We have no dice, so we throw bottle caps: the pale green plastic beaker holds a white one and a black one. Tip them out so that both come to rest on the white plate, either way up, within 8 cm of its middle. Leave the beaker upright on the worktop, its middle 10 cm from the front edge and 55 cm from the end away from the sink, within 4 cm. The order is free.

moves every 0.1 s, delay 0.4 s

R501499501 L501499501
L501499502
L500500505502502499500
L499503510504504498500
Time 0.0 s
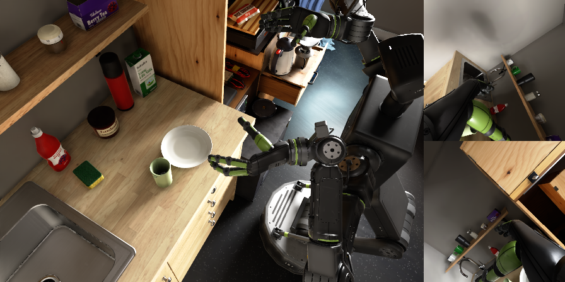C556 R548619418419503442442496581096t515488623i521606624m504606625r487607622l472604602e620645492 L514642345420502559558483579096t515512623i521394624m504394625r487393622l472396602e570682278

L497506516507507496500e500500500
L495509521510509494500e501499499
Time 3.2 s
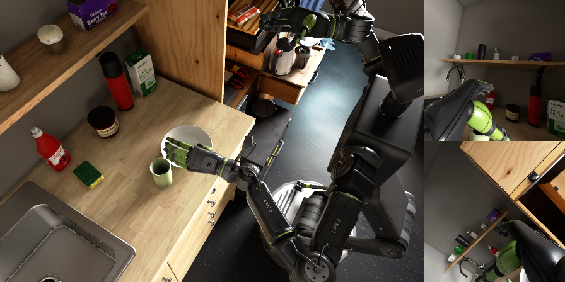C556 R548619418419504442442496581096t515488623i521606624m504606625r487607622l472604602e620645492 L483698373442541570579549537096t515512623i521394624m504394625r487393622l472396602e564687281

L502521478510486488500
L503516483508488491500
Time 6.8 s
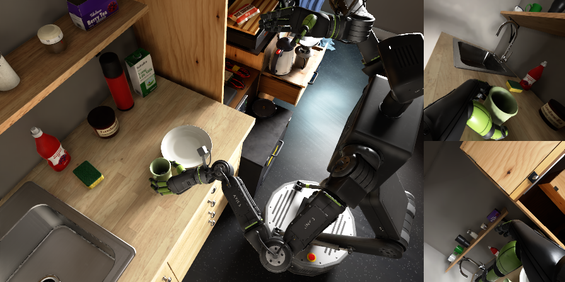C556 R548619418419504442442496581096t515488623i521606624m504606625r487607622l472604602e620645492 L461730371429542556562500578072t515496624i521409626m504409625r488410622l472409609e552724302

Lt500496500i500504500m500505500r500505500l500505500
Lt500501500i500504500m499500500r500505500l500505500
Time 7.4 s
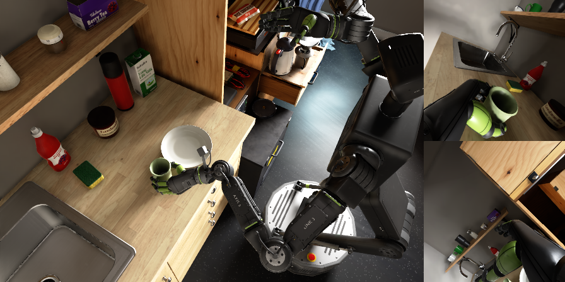C556 R548619418419504442442496581096t515488623i521606624m504606625r487607622l472604602e620645492 L461730371429542556562500578061t515492624i521415626m504416625r488418622l472418609e552723301

Lt500485498i500508499m500506499l500501500
hold
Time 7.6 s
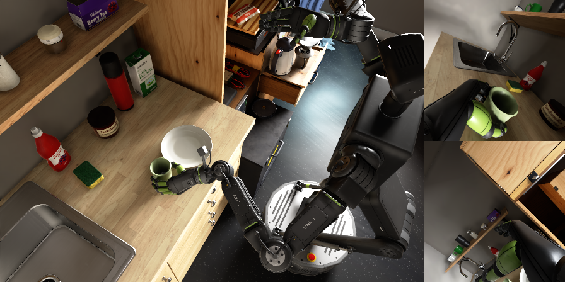C556 R548619418419504442442496581096t515488623i521606624m504606625r487607622l472604602e620645492 L461730371429542556562500578062t515492624i521416626m504416625r488419622l472419609e552723301

hold
Li500507500
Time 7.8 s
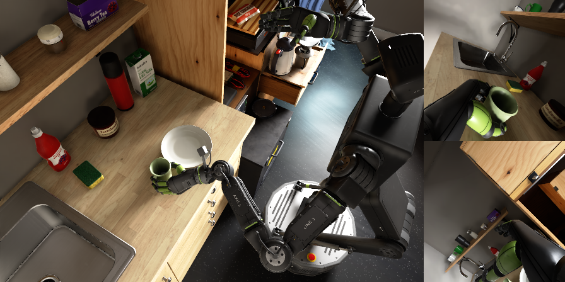C556 R548619418419504442442496581096t515488623i521606624m504606625r487607622l472604602e620645492 L461730371429542556562500578059t516490625i521415626m504416626r488418622l472418609e552723301

L501497501
L502488501499501500500
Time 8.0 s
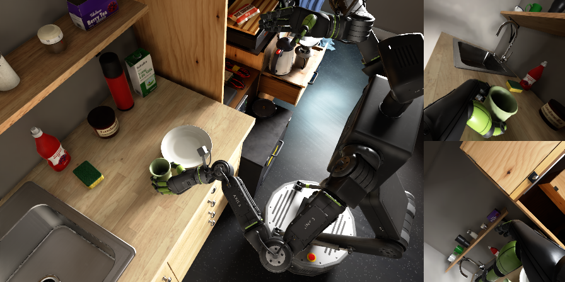C556 R548619418419504442442496581096t515488623i521606624m504606625r487607622l472604602e620645492 L461730371429542556562500578059t516489624i521416625m504416625r488417622l472419609e552723301

L503478502497501500500
L505474503491502500500
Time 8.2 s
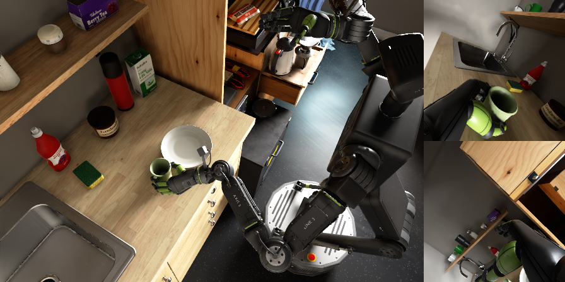C556 R548619418419504442442496581096t515488623i521606624m504606625r487607622l472604602e620645492 L461730371429542556562500578059t516490624i521416625m504416625r488418622l472419609e552723301

L507476504486504499500
L508480506484505498500
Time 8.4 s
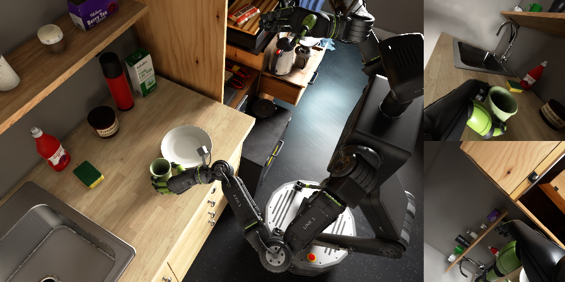C556 R548619418419504442442496581096t515488623i521606624m504606625r487607622l472604602e620645492 L461730371429543556562500578059t516490624i521416625m504416625r487418622l472419609e551723301

L508484507483506498500e492487502
L509487507483506499500
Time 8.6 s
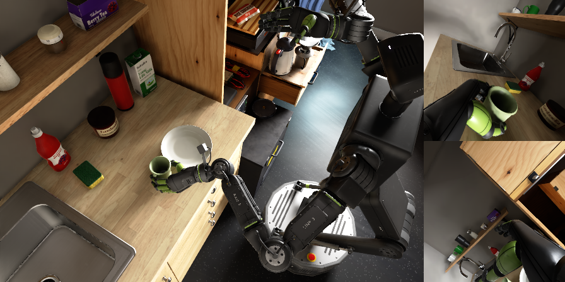C556 R548619418419504442442496581096t515488623i521606624m504606625r487607622l472604602e620645492 L462725372430545556563503577059t516490624i521416625m504416625r487418622l472419609e550721302

L510489507483505499500t499485499
L511493509483505499500
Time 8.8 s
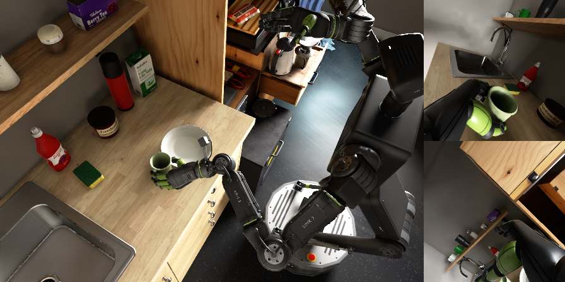C556 R548619418419504442442496581096t515488623i521606624m504606625r487607622l472604602e620645492 L463720372432552552566511574059t516490624i521416625m504416625r487418622l472419609e548719303

L512495510483505499500
L512498509483505498500
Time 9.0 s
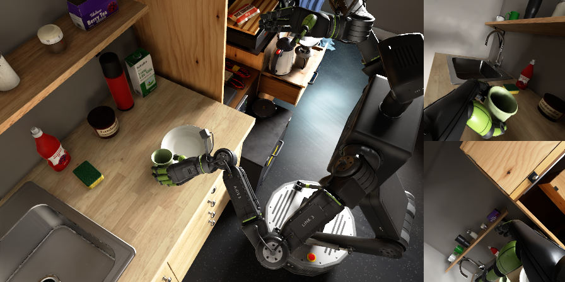C556 R548619418419504442442496581096t515488623i521606624m504606625r487607622l472604602e620645492 L465718374435559548569520569059t516490624i521416625m504416625r487418622l472419609e547716303

L512500509483505498500
L511503510483506499500
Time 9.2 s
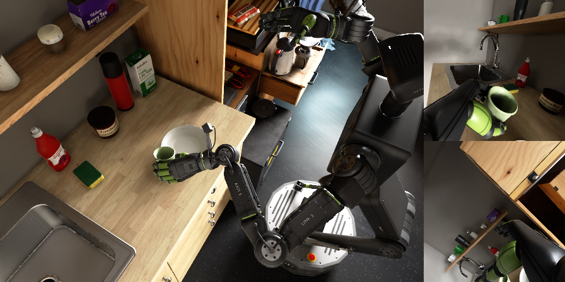C556 R548619418419504442442496581096t515488623i521606624m504606625r487607622l472604602e620645492 L468716375438567541573530562059t515490624i521416625m504416625r487418622l472419609e545715305

L511505509483505499500
L511508509483505498500
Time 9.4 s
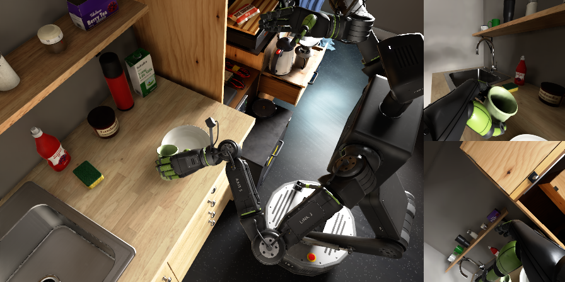C556 R548619418419504442442496581096t515488623i521606624m504606625r487607622l472604602e620645492 L469716377440571536575535557059t515490624i521416625m504416625r487418622l472419609e544714306

L511509509484505498500
L509510508485505499500
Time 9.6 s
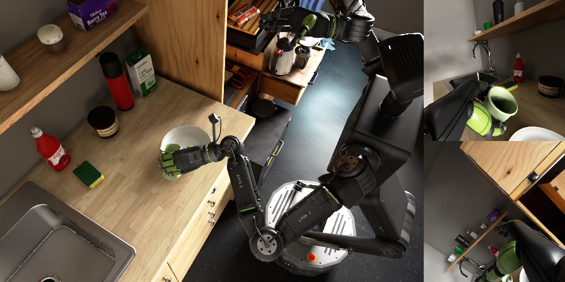C556 R548619418419504442442496581096t515488623i521606624m504606625r487607622l472604602e620645492 L472717378442576529577541549059t515490624i521416625m504416625r487418622l472419609e542714308

L507510506486504499500
L506508504489503499500
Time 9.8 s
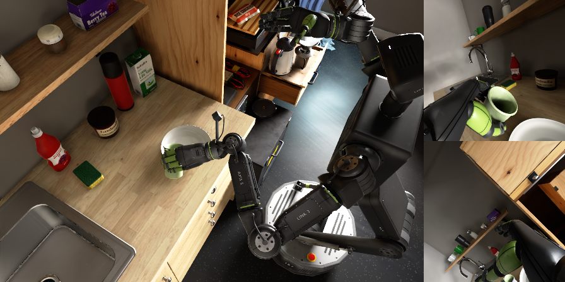C556 R548619418419504442442496581096t515488623i521606624m504606625r487607622l472604602e620645492 L474719380444580521580546540059t515490624i521416625m504416625r487418622l472419609e541714310

L504505503493502499500e498498502
L503502502e499498499
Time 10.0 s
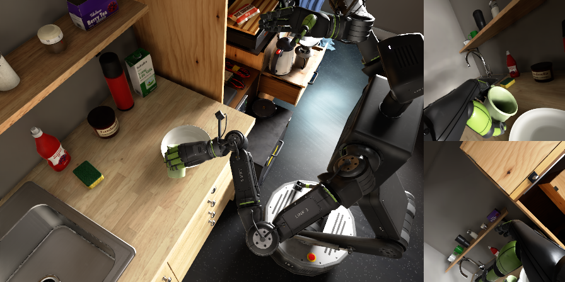C556 R548619418419504442442496581096t515488623i521606624m504606625r487607622l472604602e620645492 L476721381445583513582549531059t515490624i521416625m504416625r487418622l472419609e541715311

L502499501499501500500e500499500
Le500499500
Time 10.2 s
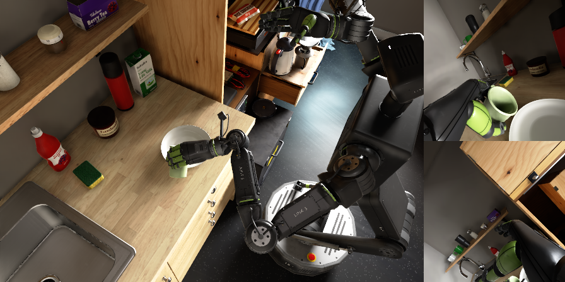C556 R548619418419504442442496581096t515488623i521606624m504606625r487607622l472604602e620645492 L477724382446584506583551523059t515490624i521416625m504416625r487418622l472419609e540715313

hold
L501499500
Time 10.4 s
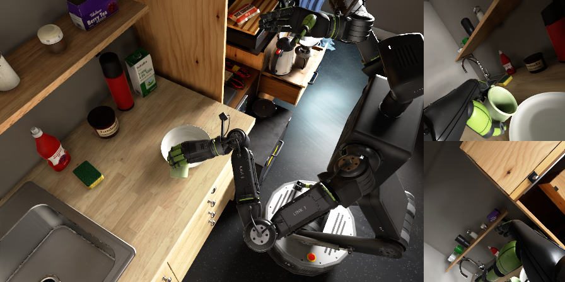C556 R548619418419504442442496581096t515488623i521606624m504606625r487607622l472604602e620645492 L478725383447585503583551520059t515490624i521416625m504416625r487418622l472419609e540714313

L501499500499500500500
L501499501496501500500
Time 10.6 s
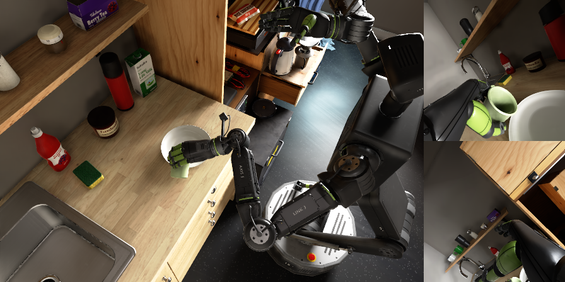C556 R548619418419504442442496581096t515488623i521606624m504606625r487607622l472604602e620644492 L478725383447585503584552519059t515490624i521416625m504416625r487418622l472419609e540714313

L500498503491502500500
L498499504486504499500
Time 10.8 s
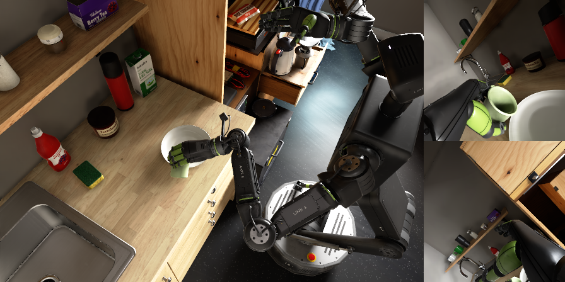C556 R548619418419504442442496581096t515488623i521606624m504606625r487607622l472604602e620645492 L478725383447585503584552519059t515490624i521416625m504416625r487418622l472419609e540714313

L498502505483505498500
L498503507482505499500
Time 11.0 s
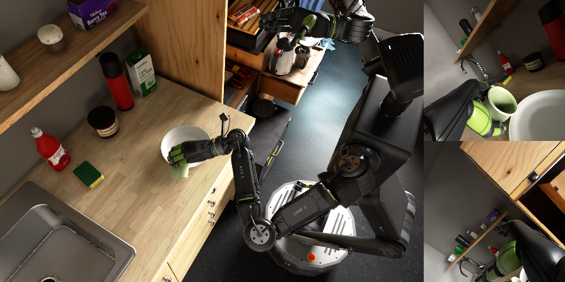C556 R548619418419504442442496581096t515488623i521606624m504606625r487607622l472604602e620645492 L478726383447585502584552518059t515490624i521416625m504416625r487418622l472419609e540714313

L497504507482505499500
L497504508482506499500
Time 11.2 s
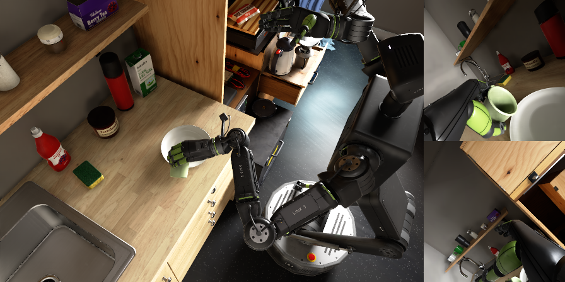C556 R548619418419504442442496581096t515488623i521606624m504606625r487607622l472604602e620645492 L477725383447585496584553512059t515490624i521416625m504416625r487418622l472419609e539714315

L497504508482506498500
L498503508481506498500
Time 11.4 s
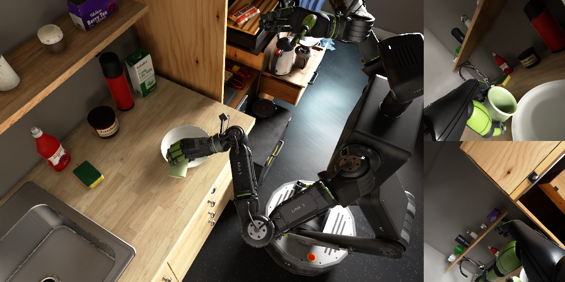C556 R548619418419504442442496581096t515488623i521606624m504606625r487607622l472604602e620645492 L477726384448585487585552502059t515490624i521416625m504416625r487418622l472419609e537713317

L499502507481505499500
L499501508482505499500
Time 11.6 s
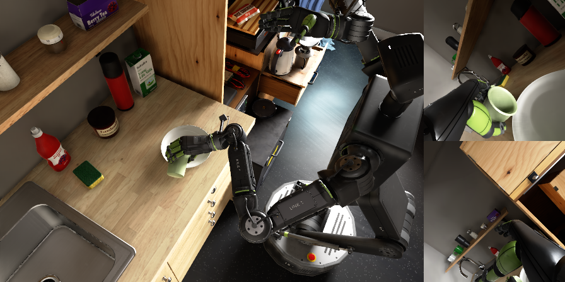C556 R548619418419504442442496581096t515488623i521606624m504606625r487607622l472604602e620645492 L475728385448583477585551491059t515490624i521416625m504416625r487418622l472419609e536713320

L499499508482506499500e494492512
L499498507482506499500
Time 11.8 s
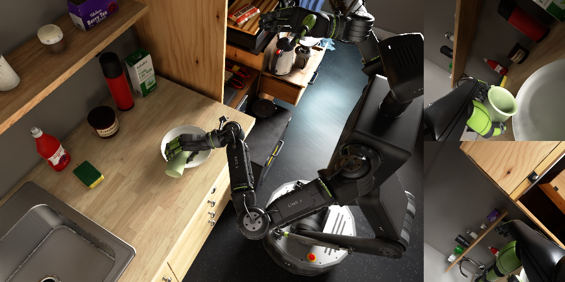C556 R548619418419504442442496581096t515488623i521606624m504606625r487607622l472604602e620645492 L474729387448578466585547477059t515490624i521416625m504416625r487418622l472419609e535712323

L498497507482505498500
L498497508481505498500
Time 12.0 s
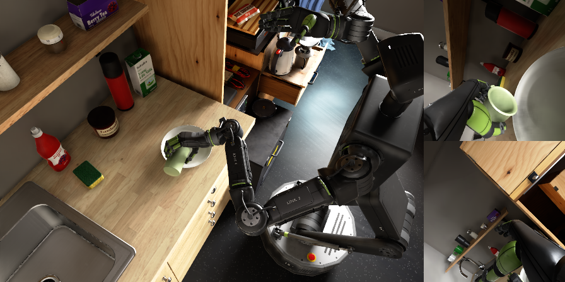C556 R548619418419504442442496581096t515488623i521606624m504606625r487607622l472604602e620645492 L474729388447575459585544470059t515490624i521416625m504416625r487418622l472419609e534712325

L499497508482506499500
L499497508483506499500
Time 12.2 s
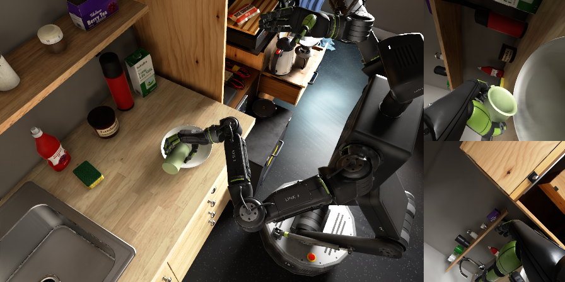C556 R548619418419504442442496581096t515488623i521606624m504606625r487607622l472604602e620645492 L473729389446567450583536458059t515490624i521416625m504416625r487418622l472419609e532710328

L499498507484505499500
L500498506488503499500
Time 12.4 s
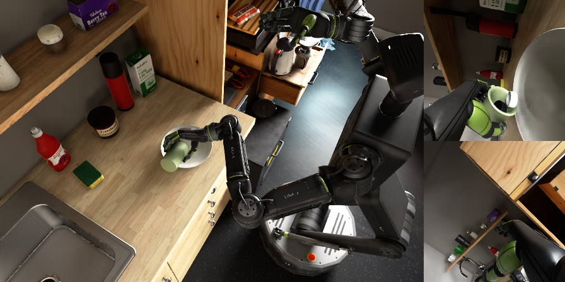C556 R548619418419504442442496581096t515488623i521606624m504606625r487607622l472604602e620645492 L473729390445563445583530453059t515490624i521416625m504416625r487418622l472419609e531709331

L500499504492502499500
L500498502496501500500
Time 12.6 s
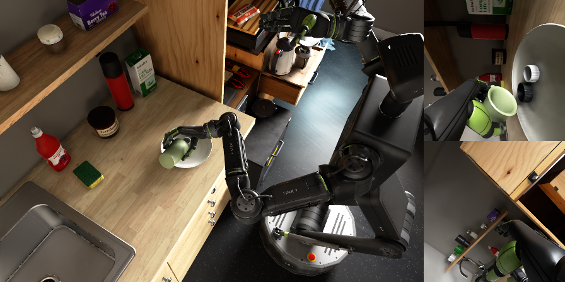C556 R548619418419504442442496581096t515488623i521606624m504606625r487607622l472604602e620645492 L472728392442553438580521443059t515490624i521416625m504416625r487418622l472419609e531708333

L501499501498501500500
hold
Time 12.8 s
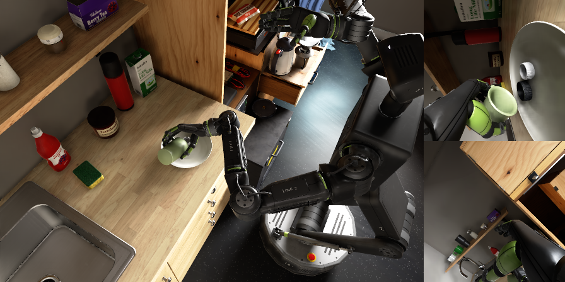C556 R548619418419504442442496581096t515488623i521606624m504606625r487607622l472604602e620645492 L471728393441548435579515440059t515490624i521416625m504416625r487418622l472419609e530707335

hold
L501495499504498502500
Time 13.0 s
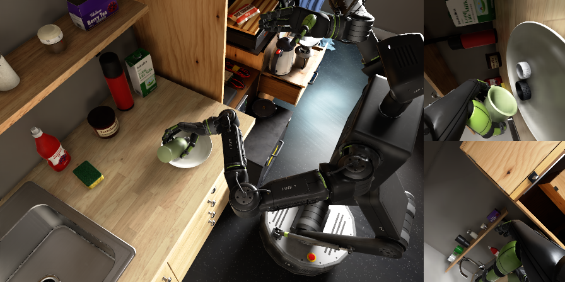C556 R548619418419504442442496581096t515488623i521606624m504606625r487607622l472604602e620645492 L471728394441545433578512439059t515490624i521416625m504416625r487418622l472419609e530707336

L500491497509496503500
L499487494513495504500
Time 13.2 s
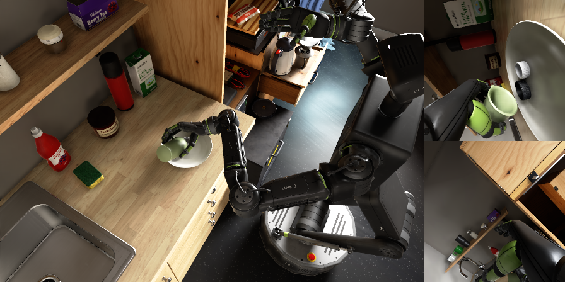C556 R548619418419504442442496581096t515488623i521606624m504606625r487607622l472604602e620645492 L471728394440545433578511438059t515490624i521416625m504416625r487418622l472419609e530707336

L499486492515494506500
L498486489516493506500
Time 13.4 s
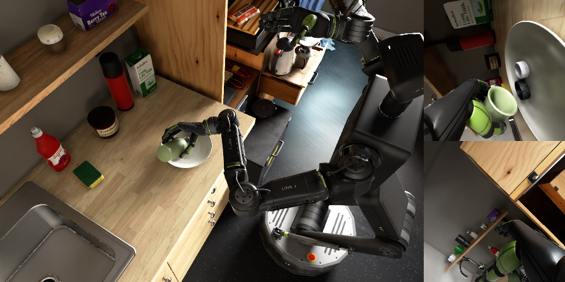C556 R548619418419504442442496581096t515488623i521606624m504606625r487607622l472604602e620645492 L471727394441545434578513439059t515490624i521416625m504416625r487418622l472419609e530707336

L498486488517493506500e502499490
L498487486517493506500e502498489
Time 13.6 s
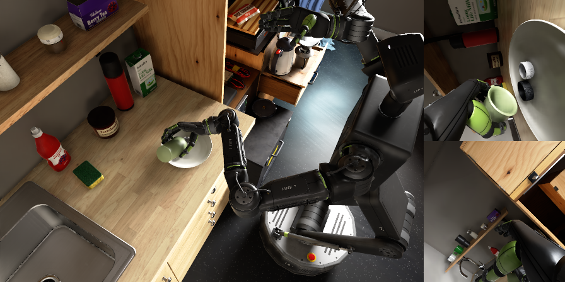C556 R548619418419504442442496581096t515488623i521606624m504606625r487607622l472604602e620645492 L471726393442549435580519442059t515490624i521416625m504416625r487418622l472419609e530707334

L498488485516493507500e503500488
L498489484516493506500
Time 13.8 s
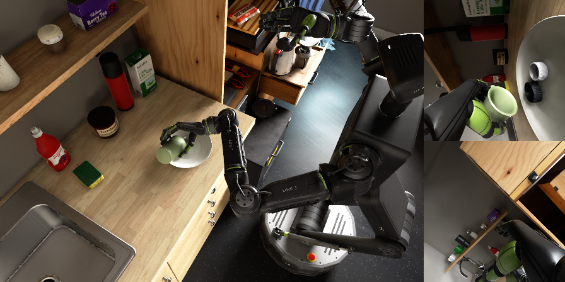C556 R548619418419504442442496581096t515488623i521606624m504606625r487607622l472604602e620645492 L470722390443555439582531451059t515490624i521416625m504416625r487418622l472419609e531707333

L498490483517493506500
L498491481517493506500
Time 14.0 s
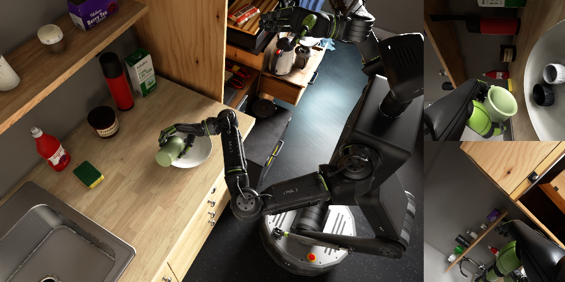C556 R548619418419504442442496581096t515488623i521606624m504606625r487607622l472604602e620645492 L469721388443559443582538458059t515490624i521416625m504416625r487418622l472419609e531707330

L498492481517493506500
L498492480517493507500
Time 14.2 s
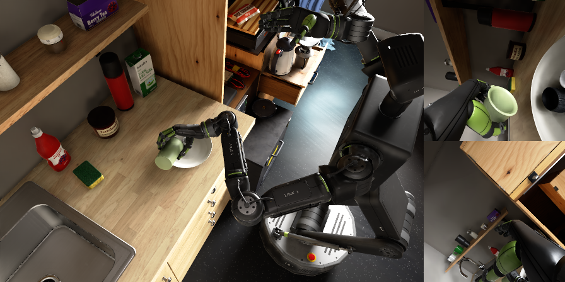C556 R548619418419504442442496581096t515488623i521606624m504606625r487607622l472604602e620644492 L468719385443563447582547468059t515490624i521416625m504416625r487418622l472419609e532707327

L498493480516493507500
L497494480516493506500
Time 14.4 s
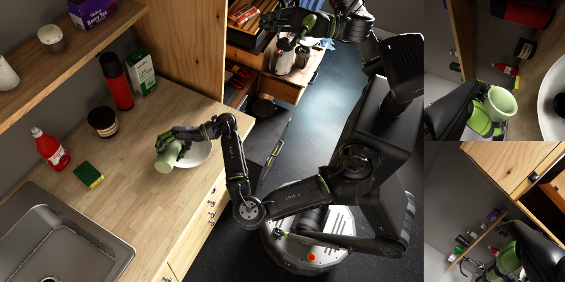C556 R548619418419504442442496581096t515488623i521606624m504606625r487607622l472604602e620645492 L468717381443568453581554479059t515490624i521416625m504416625r487418622l472419609e533708324

L497494479517493506500
L498495479517493506500
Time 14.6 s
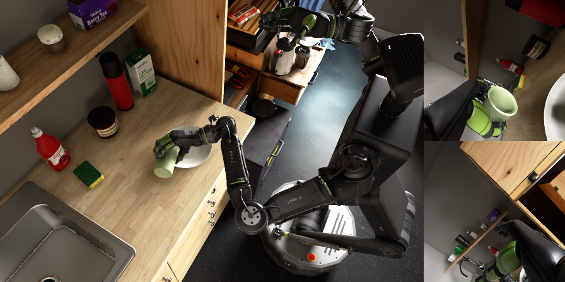C556 R548619418419504442442496581096t515488623i521606624m504606625r487607622l472604602e620645492 L467715376442571461579561494059t515490624i521416625m504416625r487418622l472419609e535708320

L498496479517493506500e507498485
L498497479517492506500
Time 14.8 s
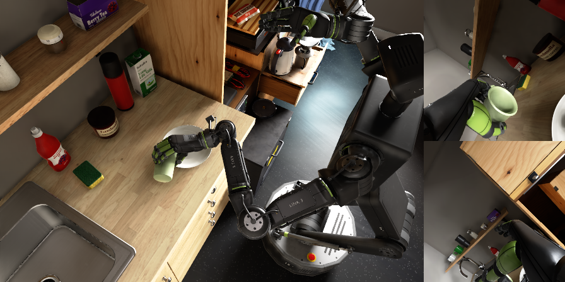C556 R548619418419504442442496581096t515488623i521606624m504606625r487607622l472604602e620645492 L466715373441572465577564502059t515490624i521416625m504416625r487418622l472419609e536709317

L499497480516493506500
L499498480516493506500
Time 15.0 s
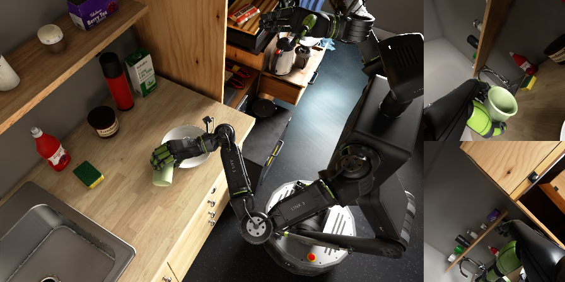C556 R548619418419504442442496581096t515488623i521606624m504606625r487607622l472604602e620645492 L465714368439574472573566515059t515490624i521416625m504416625r487418622l472419609e538710314

L498499480517493506500
L498499481517493506500
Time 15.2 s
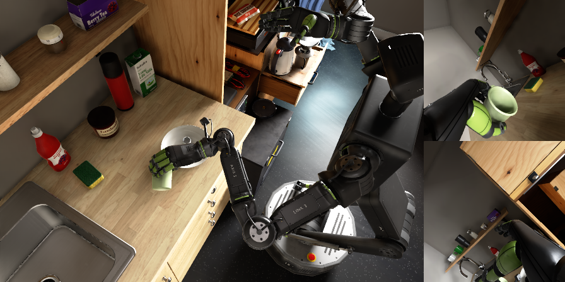C556 R548619418419504442442496581096t515488623i521606624m504606625r487607622l472604602e620645492 L464713364437575478569566528059t515490624i521416625m504416625r487418622l472419609e539709310

L499500482517493506500
L499501483517493506500t499485499i499507500r501503499
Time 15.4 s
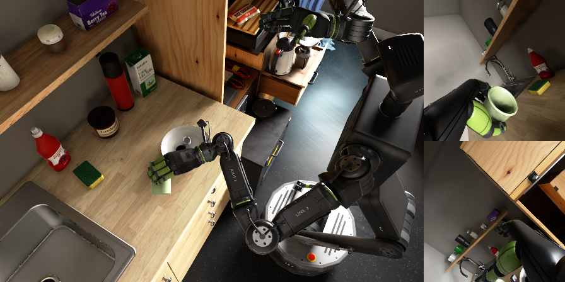C556 R548619418419504442442496581096t515488623i521606624m504606625r487607622l472604602e620645492 L463713360435574484565565540059t515490624i521416625m504416625r487418622l472419609e541709307

L499501484516493506500
L499502485516492506500
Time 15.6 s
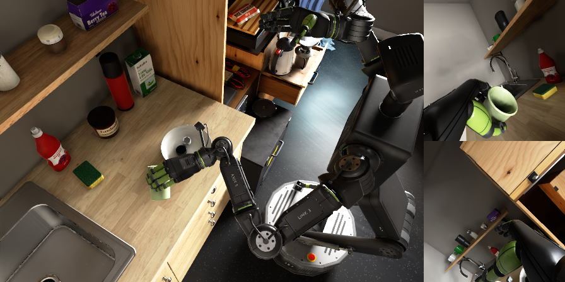C556 R548619418419504442442496581096t515488623i521606624m504606625r487607622l472604602e620645492 L462713354432573492558561554059t515490624i521416625m504416625r487418622l472419609e543709305

L499503486517492506500
L500504487517493506500
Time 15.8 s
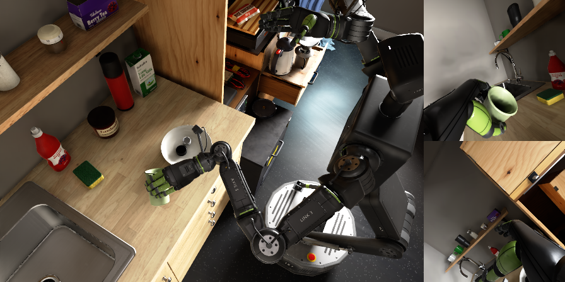C556 R548619418419504442442496581096t515488623i521606624m504606625r487607622l472604602e620645492 L462714352430571496554557562059t515490624i521416625m504416625r487418622l472419609e545710302

L500504488517493506500e506498492
L500505490517493506500
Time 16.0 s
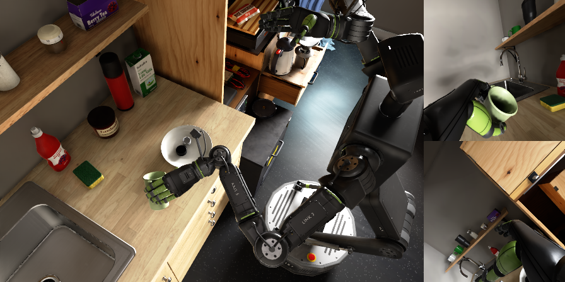C556 R548619418419504442442496581096t515488623i521606624m504606625r487607622l472604602e620645492 L461714347426567502546549574059t515490624i520416625m504416625r488418621l472419609e546710301

L500506491517493507500
L501508492516493506500
